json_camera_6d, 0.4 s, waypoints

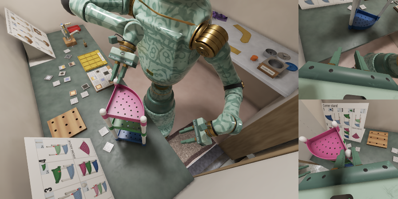R -139 -83 564, -36 92 11, -90 -38 23, 21. L 163 181 650, -74 40 54, 1 -80 60, 40. Base. Camera 754, 3 -56 -83
{"right": {"position": [-0.139, -0.083, 0.564], "rotation": [-0.255, 0.013, -0.967, -0.896, -0.380, 0.231], "gripper": 0.021}, "left": {"position": [0.163, 0.181, 0.650], "rotation": [-0.675, -0.447, -0.587, 0.008, -0.800, 0.600], "gripper": 0.040}, "base": [0.000, 0.000, 0.000]}

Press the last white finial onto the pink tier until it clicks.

{"right": {"position": [-0.139, -0.085, 0.564], "rotation": [-0.265, 0.032, -0.964, -0.897, -0.375, 0.234], "gripper": 0.044}, "left": {"position": [0.163, 0.184, 0.649], "rotation": [-0.675, -0.446, -0.588, 0.008, -0.802, 0.598], "gripper": 0.040}, "base": [0.000, 0.000, 0.001]}
